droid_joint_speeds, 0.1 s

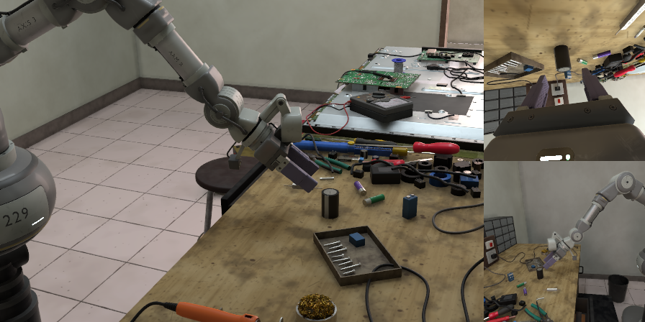R joints -28 55 1 88 2 -12 -2, 665 342 87, 66 36 -66, -47 88 0, 66. Torso joints 116. Camera 1290 -693 637, -56 73 -39, 80 59 -5

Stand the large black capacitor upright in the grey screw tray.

[-0.01, 0.31, -0.01, -0.37, 0.01, 0.06, 0.00, 0.30, 0.000]
